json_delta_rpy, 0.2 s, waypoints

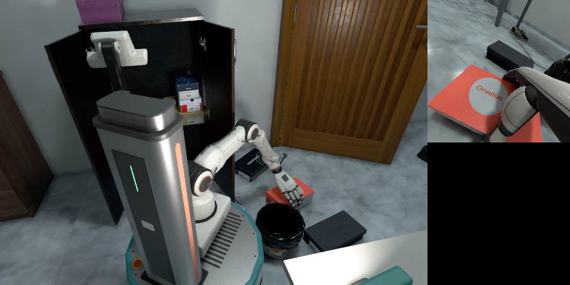R 655 -308 92, 21 -6 -98, -50 -86 -5, 136, tips 21 -21 170, 30 158 170, 5 157 174, -18 157 169, -40 165 133. Base. Camera -602 -446 1315, 73 39 -56, 44 -90 -5

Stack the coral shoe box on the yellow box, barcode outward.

{"arm": {"position": {"x": 0.2, "y": -0.1, "z": 1.3}, "rotation": {"roll": 0.1, "pitch": 0.1, "yaw": 0.5}, "thumb": {"thumb_x": -1.5, "thumb_y": 24.2, "thumb_z": 5.5}, "index": {"index_x": -0.4, "index_y": -9.3, "index_z": 3.3}, "middle": {"middle_x": 0.2, "middle_y": -10.9, "middle_z": 1.5}, "ring": {"ring_x": 0.2, "ring_y": -5.2, "ring_z": 1.7}, "little": {"little_x": -0.1, "little_y": -2.5, "little_z": 2.5}}, "base": {"forward": -0.2, "left": 0.1, "turn_left": 0.0}}
